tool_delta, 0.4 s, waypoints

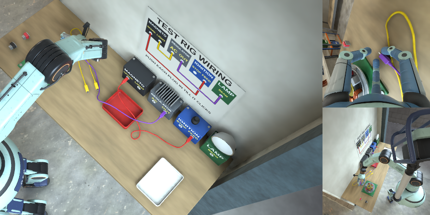R -175 1453 814, -56 71 43, 56 71 -43, 28, tips 0 -22 146, 19 11 147, -19 11 147. Base. Camera 1476, 15 92 35, 99 -16 0

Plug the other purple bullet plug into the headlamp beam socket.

R501512490500500500501t500501500i500500500m500500500
